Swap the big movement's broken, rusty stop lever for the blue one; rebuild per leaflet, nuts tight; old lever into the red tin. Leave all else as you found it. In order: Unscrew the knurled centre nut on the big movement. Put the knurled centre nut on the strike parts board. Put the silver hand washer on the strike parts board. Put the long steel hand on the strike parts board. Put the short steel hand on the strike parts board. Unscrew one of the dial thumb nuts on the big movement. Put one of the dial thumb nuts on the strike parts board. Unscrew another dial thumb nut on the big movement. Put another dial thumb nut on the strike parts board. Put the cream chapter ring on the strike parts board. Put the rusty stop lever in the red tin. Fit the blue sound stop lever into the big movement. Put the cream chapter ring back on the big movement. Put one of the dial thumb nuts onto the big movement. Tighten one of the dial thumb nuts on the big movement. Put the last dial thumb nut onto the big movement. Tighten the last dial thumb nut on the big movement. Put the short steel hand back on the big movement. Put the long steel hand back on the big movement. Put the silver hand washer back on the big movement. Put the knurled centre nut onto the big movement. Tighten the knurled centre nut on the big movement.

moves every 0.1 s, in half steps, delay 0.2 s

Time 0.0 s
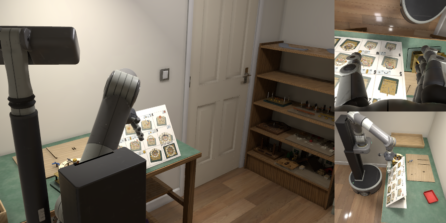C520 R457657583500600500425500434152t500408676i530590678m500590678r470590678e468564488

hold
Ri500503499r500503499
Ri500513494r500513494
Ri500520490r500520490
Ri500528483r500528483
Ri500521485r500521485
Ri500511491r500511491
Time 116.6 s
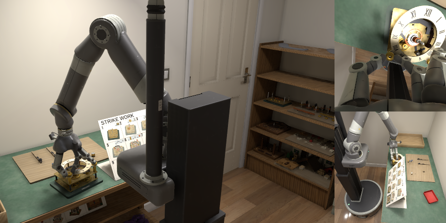C520 R401674545500600501549500587019t500477676i530614666m500519678r470613666e453524523

R500504502498392500500
R500504500500392500500
R500502500500392500500
R500502500500392498500i500502499r500502499
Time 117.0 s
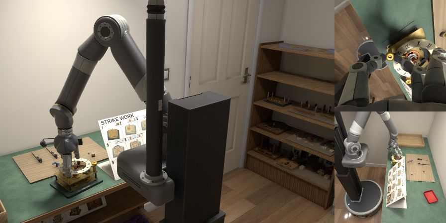C520 R401675545500600500469500595019t500477676i530614666m500520678r470613666e454524530

R500504500500392498500m500491497e507506541
R500504498500392500500
R500502500498392500500i500502499r500502499
R500502498498392500500i500502498
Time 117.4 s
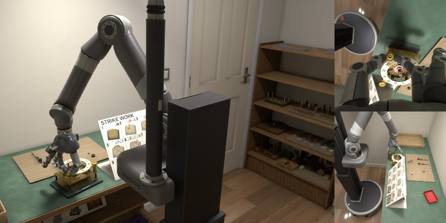C520 R400675545500600501409500542019t500478675i530615665m500520678r470614666e456524538

R500504498500392500500t500506498r500502499
R500504498500392500500
R500502498500392498500
R502502499500392498500
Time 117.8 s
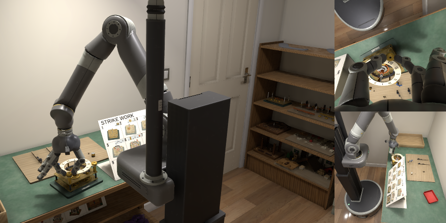C520 R400674545500600500408500461019t500478675i530613667m500520678r470616665e459525545

R503504497500392500500
R503504497500392500500
R503504497499392498500
R504504499499392498500
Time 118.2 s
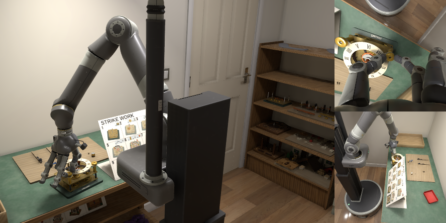C520 R400674545500600501466500406019t500478675i530612667m500520678r470617664e461527553

R504502499500392500500i500502499r500504497
R504502499500392500500
R504504499500400500500
R504504499500438498500i500502499r500502499
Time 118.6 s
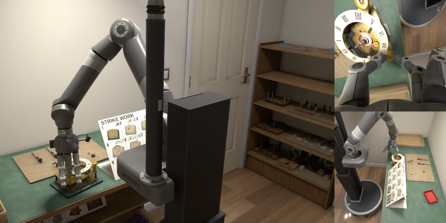C520 R401674545500600500546500411019t500477675i530612667m500519678r470620662e463530560

R504504499500478498500t500506498
R502504499i500502499r500502498
hold
Rt500505498i500501499m500494498r500501499
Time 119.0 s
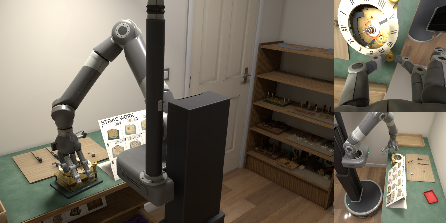C520 R401674545500600501576500435019t500477676i530614666m500519678r470621660e464532564

R502502499t500502499i500499500m500498499r500501499
R502500499498504500500t500499500i500499501m500501500r500501499
R502500499498520500500t500498500m500502500
R502500500500540500500t500497500m500504500
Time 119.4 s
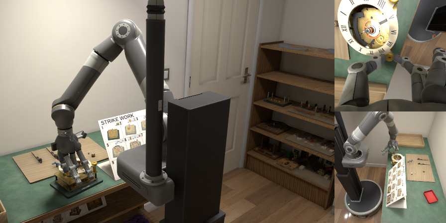C520 R401674545500600500575500434021t500475676i530614666m500519677r470619662e464532564

R500500500500568500500t500496500m500505500
R499498498500590500500t500495500i500505496m500506500r500504496
R498498500500600500500i500507494r500505495
R498500501500602500500t500499500i500506495r500505496
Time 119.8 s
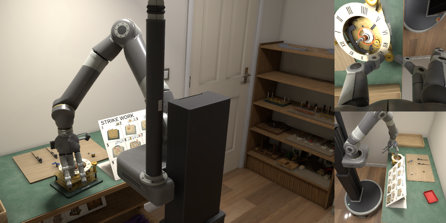C520 R401674545500600500544500410028t500472676i530614666m500524678r470619662e463530562

R500500500500602500500i500505496
R500498500500602500500i500505496
R500498500500600500500i500505496r500504496
R498500501500600500500i500504496
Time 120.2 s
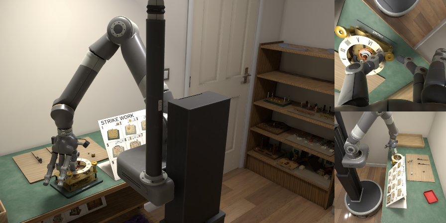C520 R401674545500600500467500406034t500470676i530620662m500527678r470621660e461528555

R498500501500602500500r500504497
R500500502500602500500
R500500502500600500500r500503497
R500500502500600500500
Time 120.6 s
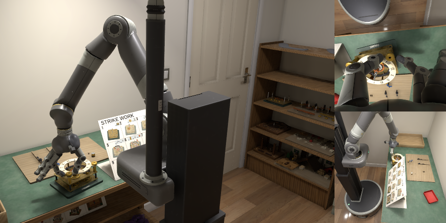C520 R400674545500600500410500457034t500470676i530624658m500527678r470623659e459526547

R502498500500600500500
R502498500502600500500
R502500500502600500500
R500500500500602500500
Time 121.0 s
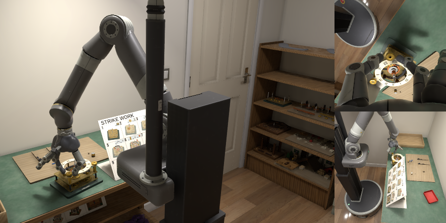C520 R400674545500600500406500534034t500470676i530624657m500527678r470625657e458524541

R500500502500602500500
R501500502500600500500
R502502500500600502500
R502504500502594500500
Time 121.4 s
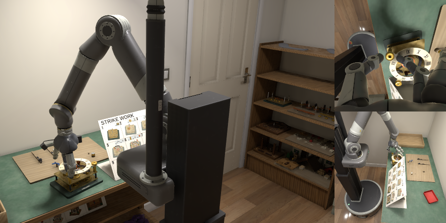C520 R400674546501600500458500591034t500470676i530625657m500527678r470625657e456524534

R500504498502556500500
R500502498500518500500
hold
hold
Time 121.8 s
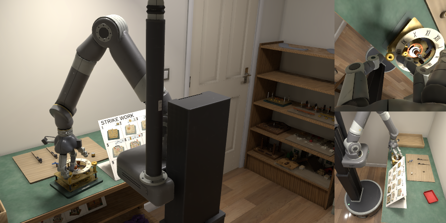C520 R401675545500600500512500599034t500470676i530625657m500527678r470625657e454524528

Rt500504500m500497500
Rt500505500m500496500
hold
Rt500505500m500496500
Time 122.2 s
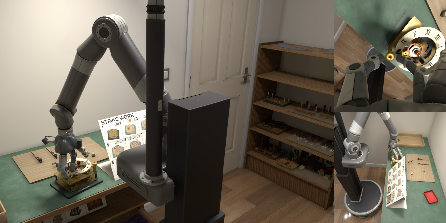C520 R401675545500600500512500599031t500472676i530625657m500526678r470625657e454524528

Rt500505500m500496500
Rt500499500
Rm500500501
R500500502t500503499i500499501m500497499r500499501
Rt500507498i500494505m500492497r500493506
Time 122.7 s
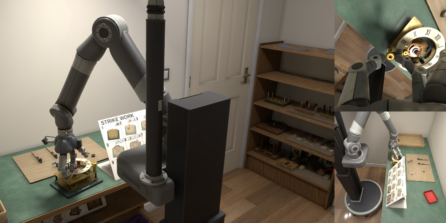C520 R401675545500600500512500599023t500475676i530625657m500521678r470625657e454524528

Rt500509498i500493506m500490497
Ri500492506r500492506
Ri500492506r500492506
Ri500492506r500492506
Ri500492505r500492505
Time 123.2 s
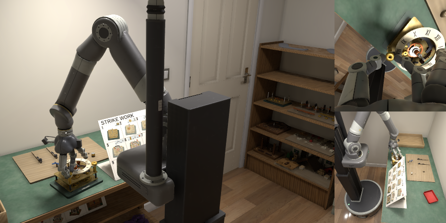C520 R401675545501600500512500599020t500476676i530618662m500520678r470618663e454524528

Ri500492505r500492505
Ri500505497r500505497
Ri500505497r500505497
Ri500505497r500505497
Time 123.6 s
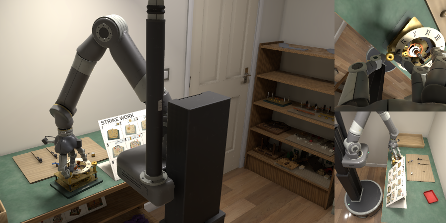C520 R401675545500600500512500599020t500476676i530608669m500520678r470608670e454524528

Ri500505497r500504497
Rr500505496
Ri500505496
Ri500502498r500504497
hold
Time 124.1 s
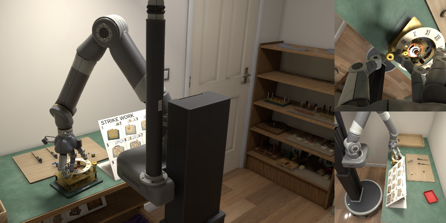C520 R401675545500600500512500599020t500476676i530617664m500520678r470616665e454524528

hold
hold
R500500500500456500500
R500500502500412500500
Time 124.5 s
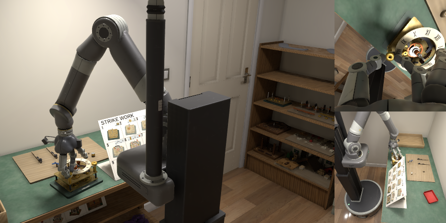C520 R401675545500600500512500599020t500476676i530619662m500520678r470620661e454524528

R500500502500398500500
R498500500500398500500
R498502500500398500500
R500502500500398500500
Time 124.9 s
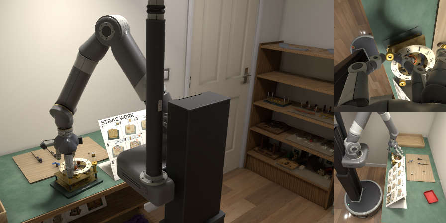C520 R401675545500600500451500587020t500476676i530619662m500520678r470620661e455524533

R500500498500398500500
R500502498500400500500e509504539
R500502498500400500500
R500502498498398500500
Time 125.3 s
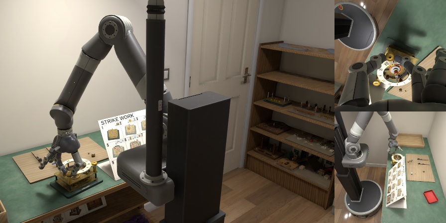C520 R400675545500600501403500526020t500476676i530619662m500520678r470620661e457524539

R501502496500398498500
R501502496500400498500
R503502497500400500500
R503500497498400500500
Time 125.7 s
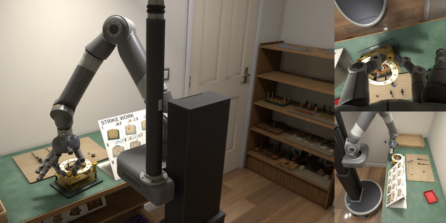C520 R400675545500600501414500450020t500477676i530619662m500520678r470620661e459526547

R505500497500398498500
R505502497500398498500
R505500497500400500500
R504500499500400500500
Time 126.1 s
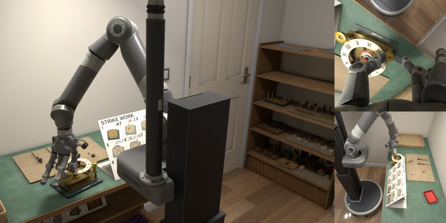C520 R400675545500600501475501403020t500476676i530619662m500520678r470620661e461528554

R504502499500398498500
R504502499500406498500
R504500501498444500500
R504498501498482500500
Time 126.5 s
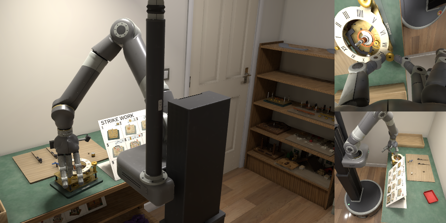C520 R400674545500600501550501414020t500476676i530619662m500520678r470620661e463530561

R504496499
R504494499
hold
hold
